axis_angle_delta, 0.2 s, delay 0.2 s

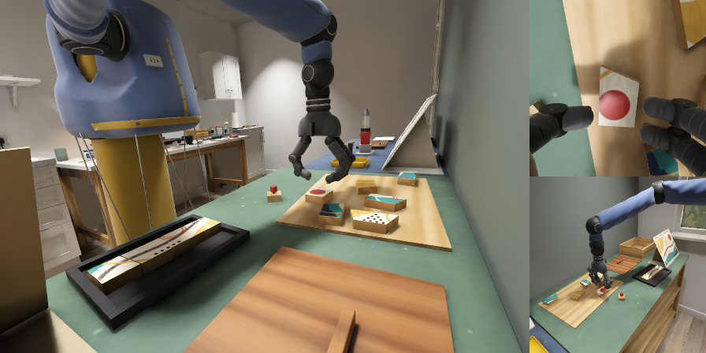R 785 -146 63, 0 0 -100, 98 -22 0, 48, tips 0 -36 160, 15 34 160, -15 34 160. Camera 929 -769 242, -43 87 -25, 90 42 -7

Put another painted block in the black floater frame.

position: 0.1 0.2 -1.3; rotation: 0.44 -0.89 -0.09 0.3; gripper: 4.8; thumb: 0.0 0.0 0.0; index: 0.0 0.0 0.1; middle: 0.0 0.1 0.0
